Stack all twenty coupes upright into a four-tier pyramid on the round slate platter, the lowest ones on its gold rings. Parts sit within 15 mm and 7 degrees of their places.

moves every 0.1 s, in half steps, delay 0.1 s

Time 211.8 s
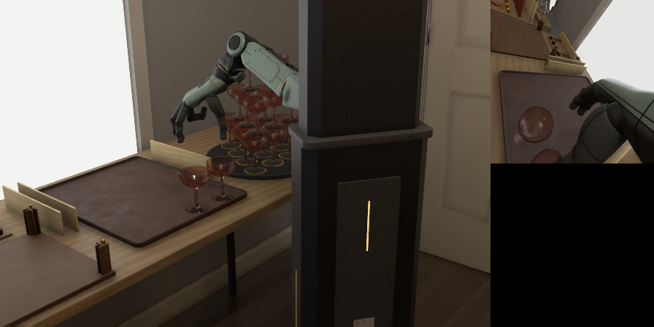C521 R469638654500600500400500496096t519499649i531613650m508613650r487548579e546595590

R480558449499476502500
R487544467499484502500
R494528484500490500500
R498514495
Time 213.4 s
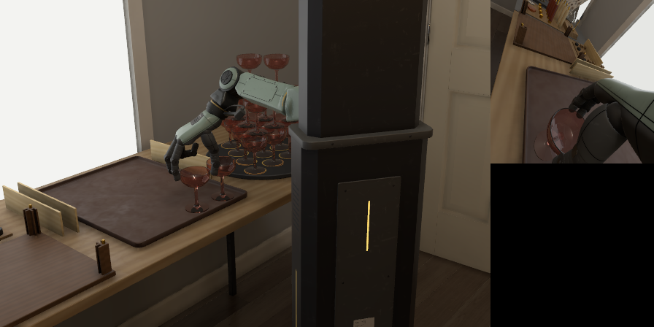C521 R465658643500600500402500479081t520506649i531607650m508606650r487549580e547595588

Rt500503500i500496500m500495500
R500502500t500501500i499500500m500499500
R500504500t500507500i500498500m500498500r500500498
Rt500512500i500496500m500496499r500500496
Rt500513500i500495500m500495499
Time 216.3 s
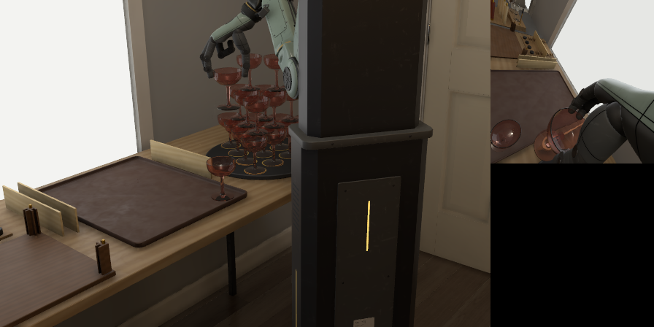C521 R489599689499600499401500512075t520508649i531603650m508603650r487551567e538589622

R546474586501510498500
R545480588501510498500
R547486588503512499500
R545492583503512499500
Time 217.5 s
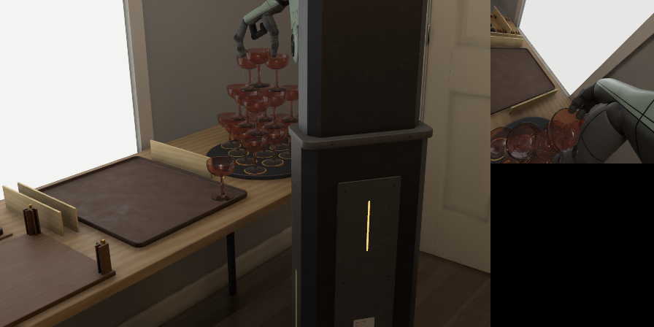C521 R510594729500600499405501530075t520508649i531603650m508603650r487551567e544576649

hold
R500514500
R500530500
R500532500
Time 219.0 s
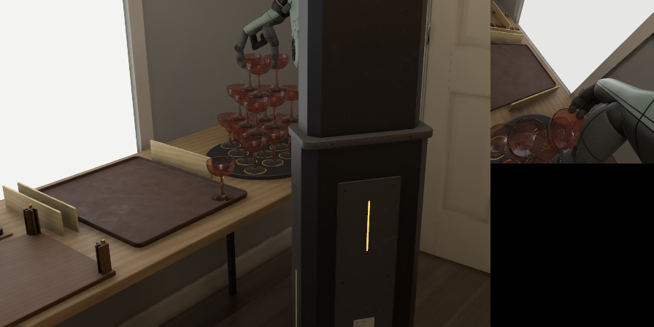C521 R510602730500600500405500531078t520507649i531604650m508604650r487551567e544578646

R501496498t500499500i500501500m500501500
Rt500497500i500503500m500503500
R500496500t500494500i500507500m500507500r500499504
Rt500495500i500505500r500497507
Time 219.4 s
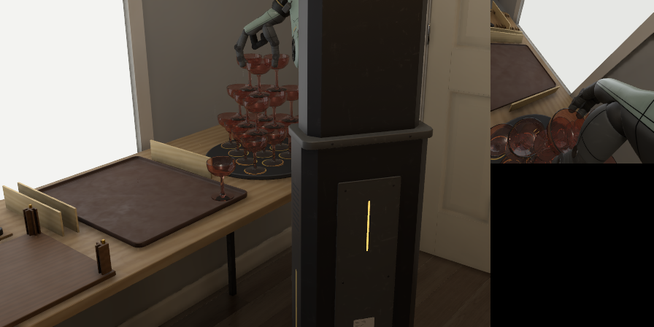C521 R510602729500600500405500531082t520505649i531606650m508606650r487551567e544578646

Rt500498500m500504500r500498509
Rr500499507
Rr500500505
R500498500r500500503
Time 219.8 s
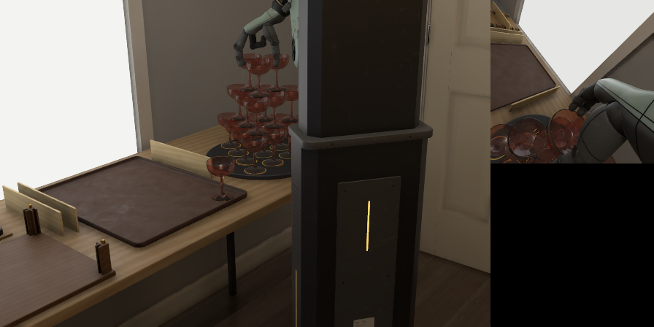C521 R510602729500600500405500531090t520501649i531610650m508611650r487549577e544578646

R500486500r500500502
R500470500
R496448498500496500500
R489434495500494500500t500498500i499503500m500502500
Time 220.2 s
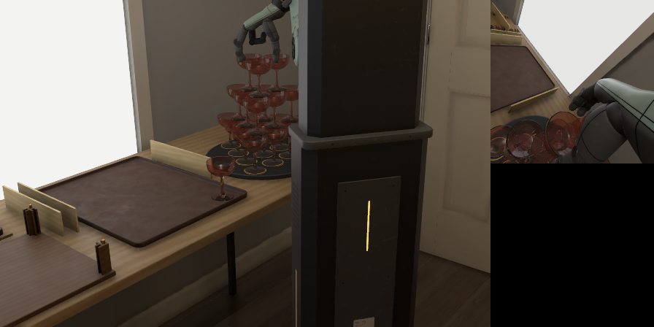C521 R510597729500600500405500531090t520502649i531610650m508611650r487549579e544577647

R469438486500492500500t500497500m500503500
R448452473498490499500
R429474458498488499500i500501500m500501500
R416492447500486500500
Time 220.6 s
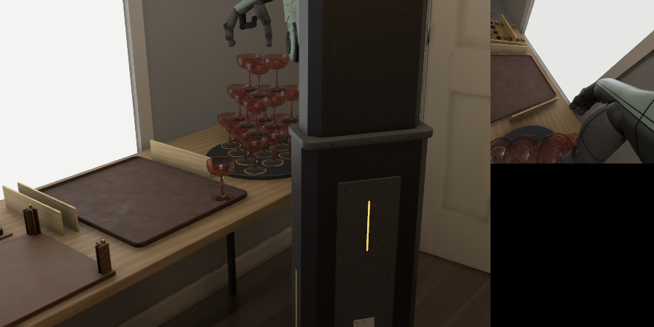C521 R502585725500600500403500524095t519499649i530613650m508614650r487549579e541574651

R418506435500486500500
R425516429500488500500
R441532428497488501500
R454550428497486501500
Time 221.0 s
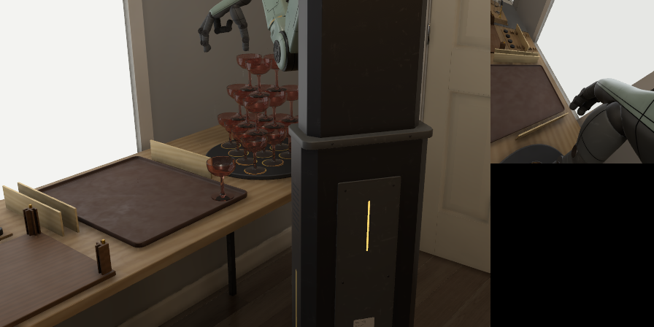C521 R485587711501600501401501514096t519499649i531613650m508614650r487549579e533578644

R467566434499486502500
R477578436499488502500
R484584435499488502500
R489584435500486500500
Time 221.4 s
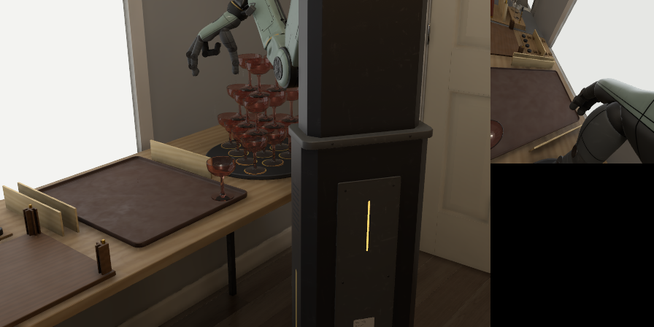C521 R478605694500600500400500503096t519499649i531613650m508614650r487549579e533587626

R495584436500486500500
R500586434499488502500
R505584434499488502500
R508584435500486500500
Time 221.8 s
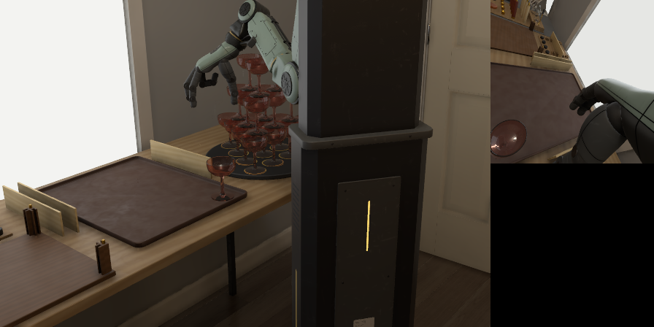C521 R477621681500600500400500494096t519499649i531613650m508614650r487549579e536591614

R515584436500486500500
R516584437500488500500
R514578447500488500500
R513572458500490500500
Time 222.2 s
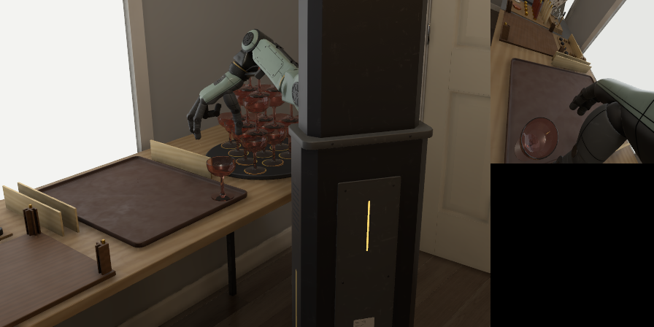C521 R480640667500600500401500484096t519499649i531613650m508614650r487549579e542594600

R510552474500492500500
R505534485
R502516496
hold
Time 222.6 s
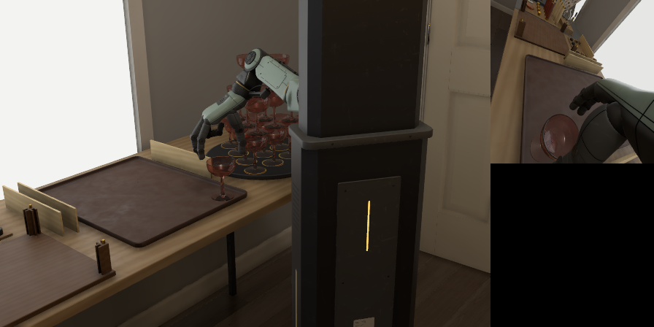C521 R482651662500600500402500479096t520499649i531613650m508613650r487549579e544595594

R500498500
hold
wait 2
R500516500
R500532500t500504500i500499500m500498500
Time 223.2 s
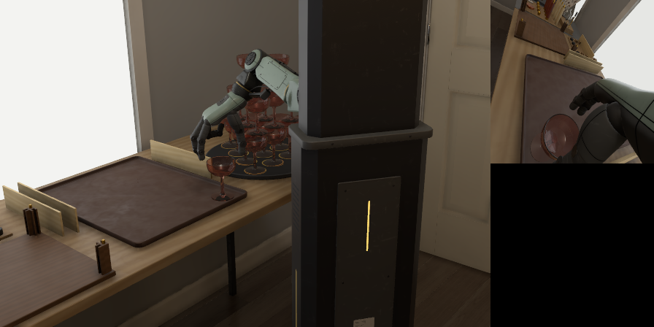C521 R482651662500600500402500479096t519499649i531613650m508614650r487549579e544595594

R500534500t500501500m500499500
R500524500t500503500i500496500m500495500
R500514500t500504500i500496500m500495500
R500508500t500504500i500496500m500495500
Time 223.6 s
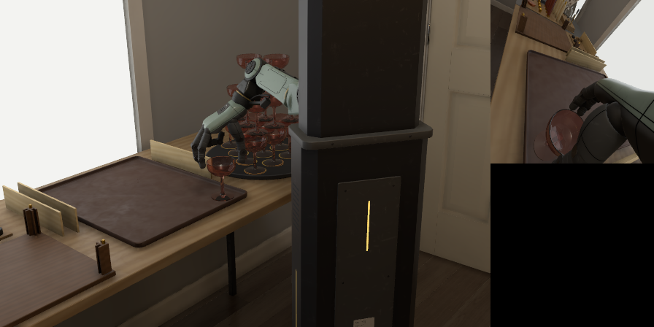C521 R482657662500600500402500479092t520501649i530612650m508612650r487549579e544595594

Rt500504500i500496500m500495500
R500502500t500504500i500496500m500495500
Ri500496500m500495500
R500502500t500503500i500496500m500495500
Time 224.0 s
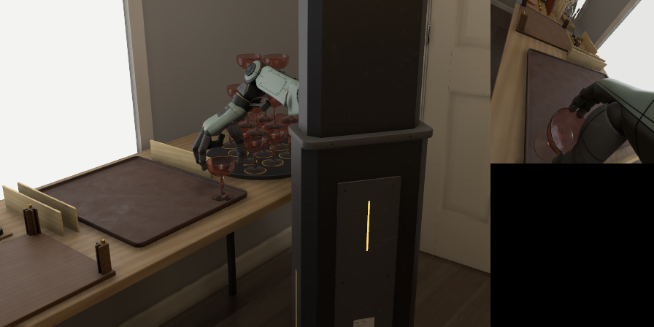C521 R482658662500600500402500479081t520506649i530607650m508605650r487549579e544595594

R500502500t500499500i500496500m500501500
R500502500i501500500m500501500
Rt500505500i500499500m500498500
Rt500510500i500497500m500494499r500500497
Rt500514500i499494500m500493499
Rr500500496
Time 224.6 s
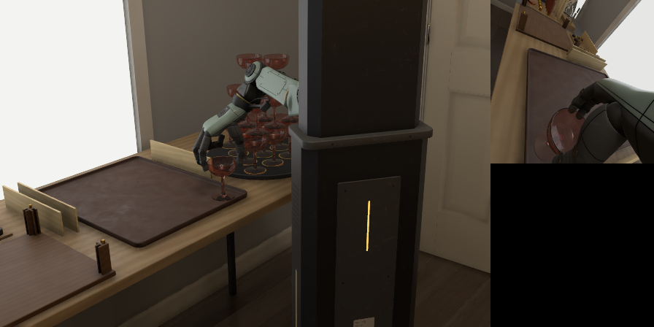C521 R482659662500600500402500479076t520508649i531604650m508603650r487549578e544595594

R500498500t500513500i499493500m500492499r500500497
R500490500r500500497
R500476500r500500497
R500456500499502502500i500494500r500501497
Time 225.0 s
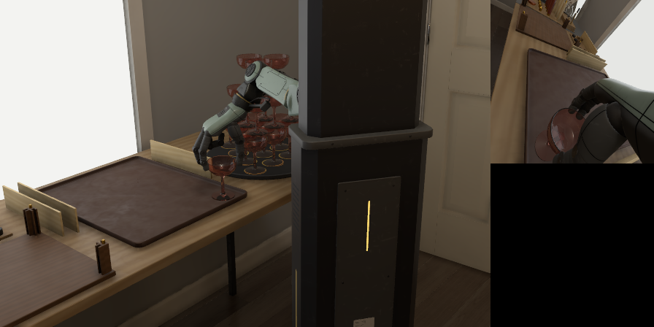C521 R482658662500600500402500479075t520508649i531603650m508602650r487549574e544595594

R499436502499508502500
R498418508500514500500r500501497
R496408518500516500500
R490404531498520499500r500501497
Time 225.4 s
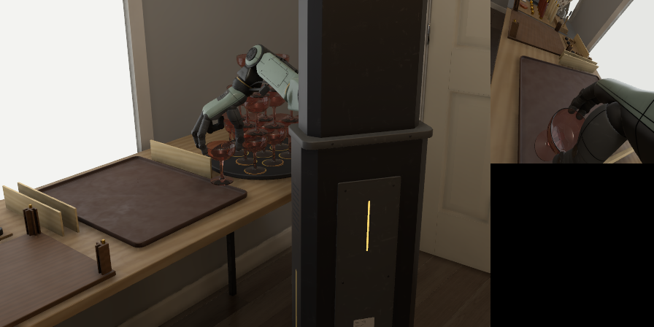C521 R482644663500600500401500485075t520508649i531603650m508602650r487550571e544595593

R488408545498524499500
R486412558500524500500
R487414565500524500500r500501499
R490416568500524500500
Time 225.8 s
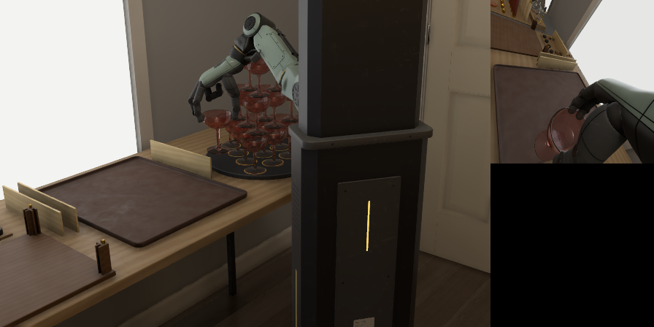C521 R479622674500600500400500504075t520508649i531603650m508602650r487551568e540594605

R493416572500526500500
R497416572500526500500
R500416571500524500500
R504416571500524500500
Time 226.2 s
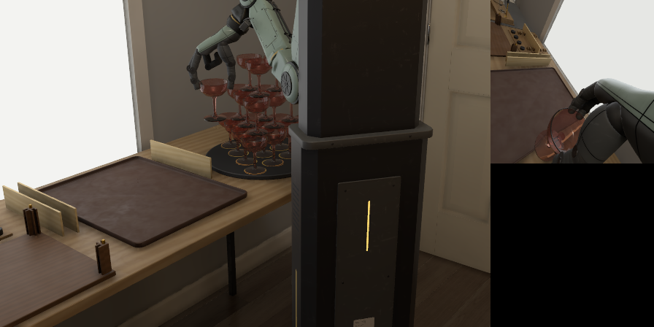C521 R478605687500600500402500522075t520508649i531602650m508602650r487552568e536591616

R510416569500524500500
R516416569501524498500
R519416568501526498500
R524418567502526501500
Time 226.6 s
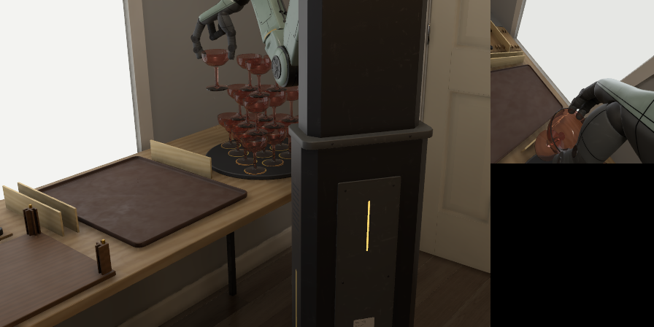C521 R480587703500600499408500540075t520508649i531602650m508602650r487552568e531584633

R531422565502524501500
R541432568500524500500
R548446571500524500500
R559464572501524498500
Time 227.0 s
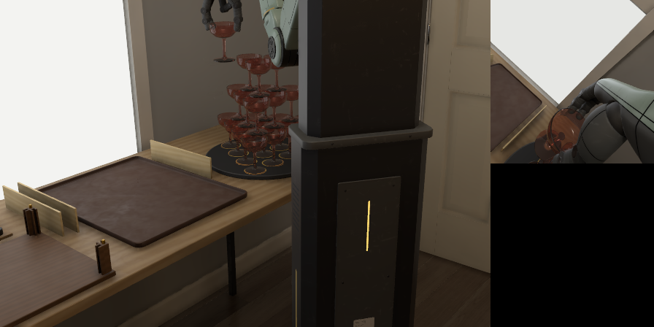C521 R488568720500600499419500559075t520508649i531602650m508602650r487552568e531573652

R570478573503526499500
R575490566502526501500
R575500557500524500500
R565508544501520498500
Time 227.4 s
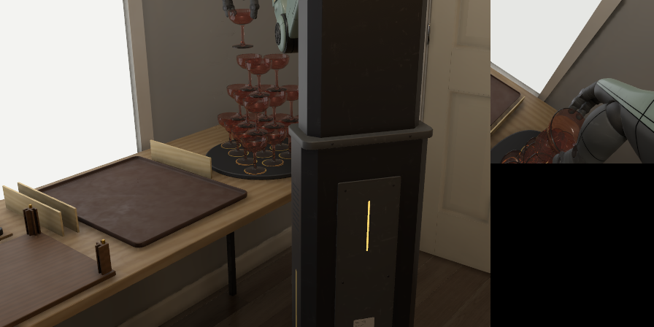C521 R501564734499600499430500571075t520508649i531602650m508602650r487552568e535569657

R549512532503516499500
R529512518503512499500
R514510507
R504506502501502498500
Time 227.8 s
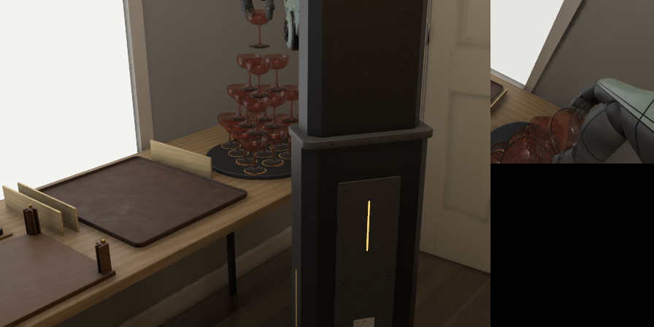C521 R513567742500600499440500580075t520508649i531602650m508602650r487552568e540568658

hold
hold
R500498500
R500500500t502513500i499494500
R500514500
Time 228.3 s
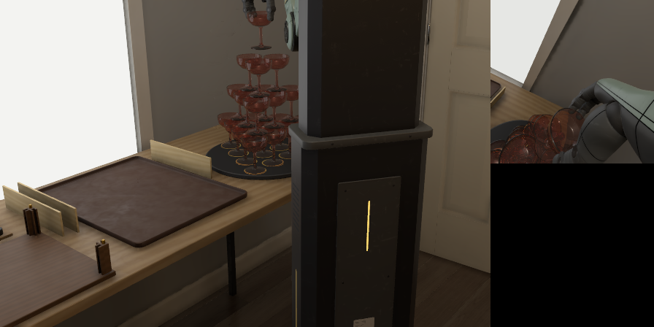C521 R513568742500600500441500581075t520508649i531602650m508602650r487552568e540569658

R500528500
R501530498
R500524500
R500518500t499513500
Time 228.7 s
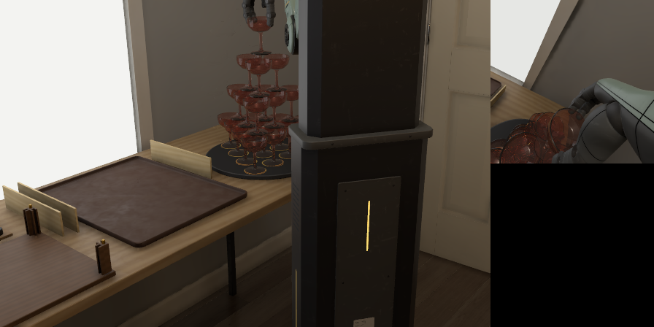C521 R513573742500600500441500580075t521508649i531603650m508602650r487552568e540571656

R501512498
hold
R500500500
hold
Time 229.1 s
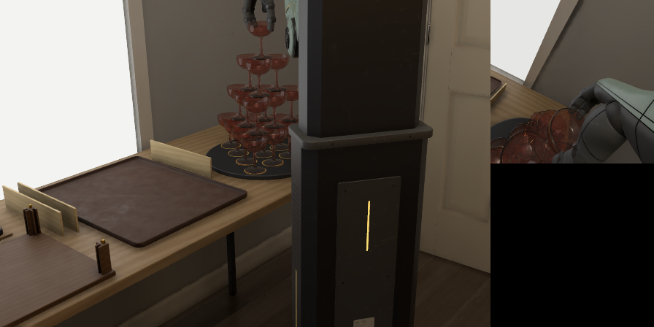C521 R513575742500600500441500580075t520508649i531602650m508602650r487552568e540572654

hold
R498502499t500510500i500496500m500495500
Rt500503500i500499500m500498500
Rt500499500i500501500m500501500
R500500500
R501498498t500499500i500501500m500501500
Ri500501500m500501500
R503496499t500497500i500503500m500503500
Rt500494500i500506500m500508500r500499503
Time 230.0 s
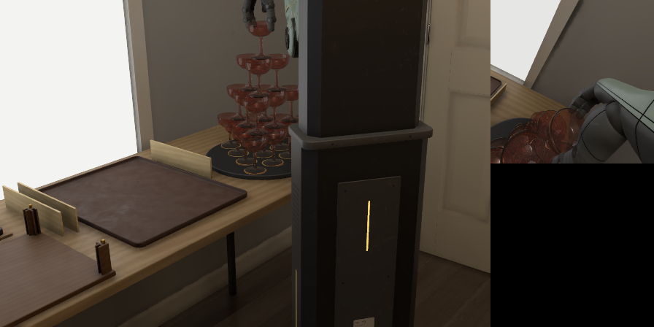C521 R513575742500600500441500580079t520506649i531604650m508604650r487552568e540572654

R501496498t500495500m500506500r500499506
Rt500498500r500499506
Rr500499507
Rr500499506
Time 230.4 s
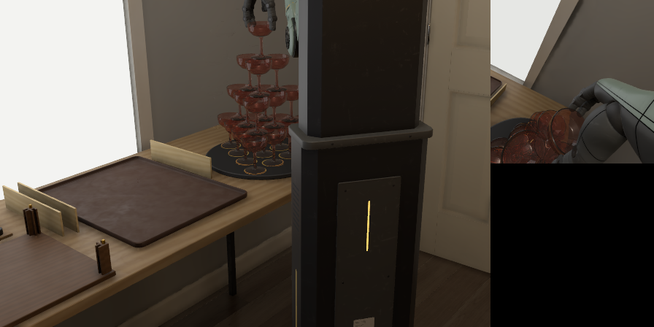C521 R513575742500600500441500580090t520501649i531610650m508611650r487550573e540572654

R500498500r500498505
R500488500
R500474500502502501500
R496452498r500500501
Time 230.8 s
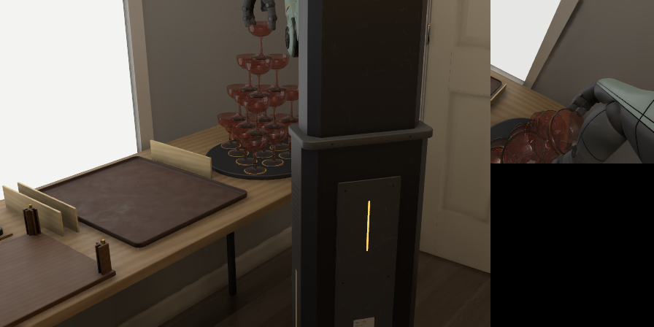C521 R513573742500600500441500581089t519502649i531610650m508611650r487548579e540571655

R491438496t500498500i500503500m500503500
R473440492t500494500i500506500m500506500
R453456482t500491500i500509500m500509500
R434476471498502499500t500489499i500509500m500510500
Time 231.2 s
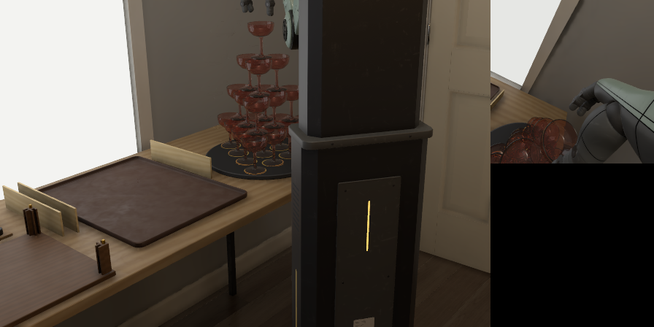C521 R509561740500600501441499581097t519498649i531614650m508615650r487548580e537566660

R419492460t500491498i499506500m500510500
R417500450i499503500
R423508442i500504499
R433518435499502502500t500499500
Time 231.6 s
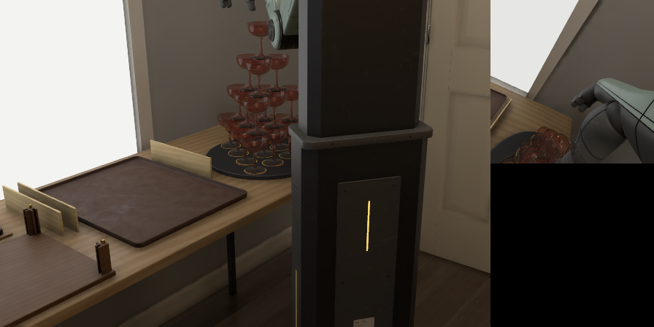C521 R494559732500600500442500582115t519488648i530622650m508625650r487548580e529568657

R441528432
R450542432
R459552432500500500500
R466556431500502500500
